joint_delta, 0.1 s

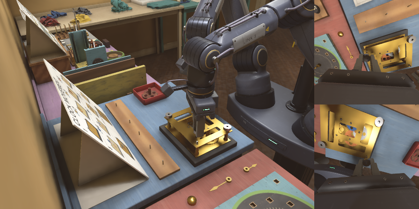R joints -8 16 17 107 -25 69 -167, 388 -129 118, 0 0 -100, 39 -92 0, 21. L joints -63 58 -70 76 34 80 157, 500 29 117, -1 0 -100, -37 -93 0, 21. Torso joints 454. Base. Camera 835 442 553, -38 -74 -55, -87 48 -5

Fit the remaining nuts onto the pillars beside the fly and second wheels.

R501500500499501502498479 L501500501500500499499479 B500500500
